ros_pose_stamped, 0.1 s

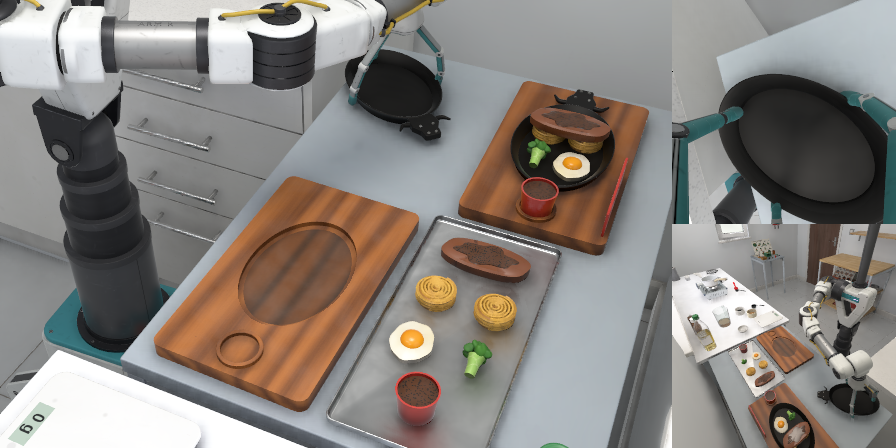R 435 356 866, -16 18 -97, 65 -72 -24, 153, tips 0 -68 200, 84 36 195, -83 34 196. Base. Camera 857 -994 1763, -27 69 -67, 93 36 0
pose: {position: {x: 0.4354, y: 0.3563, z: 0.8662}, orientation: {x: -0.927, y: -0.353, z: 0.044, w: 0.115}}
gripper: {position: 0.1531}
thumb: {thumb_x: 0.0000, thumb_y: -0.0681, thumb_z: 0.2001}
index: {index_x: 0.0838, index_y: 0.0359, index_z: 0.1952}
middle: {middle_x: -0.0829, middle_y: 0.0344, middle_z: 0.1956}
base: {forward: 0.0000, left: 0.0000, turn_left: 0.000}

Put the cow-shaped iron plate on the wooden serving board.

pose: {position: {x: 0.4361, y: 0.3558, z: 0.8681}, orientation: {x: -0.927, y: -0.353, z: 0.044, w: 0.116}}
gripper: {position: 0.1393}
thumb: {thumb_x: 0.0000, thumb_y: -0.0708, thumb_z: 0.1998}
index: {index_x: 0.0443, index_y: 0.0321, index_z: 0.1972}
middle: {middle_x: -0.0469, middle_y: 0.0336, middle_z: 0.1966}
base: {forward: 0.0001, left: -0.0001, turn_left: -0.001}
